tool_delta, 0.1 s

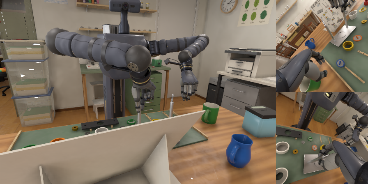R 9 242 547, 0 100 -1, 22 1 98, 5, tips 15 38 123, 24 56 124, 6 59 124, -10 40 60, -21 39 54. L 247 269 767, -1 100 0, -4 0 100, 27, tips 15 -26 124, 23 -68 125, 7 -68 125, -10 -40 66, -21 -39 60. Base. Camera 411, 1 31 95, 100 -2 0

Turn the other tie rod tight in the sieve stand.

R500500499500500554495t501514495i498494498m499492497r500501498l500501498 L500500500500500500501t500500500i500499500m500500500r500500500l499500500 B500500500
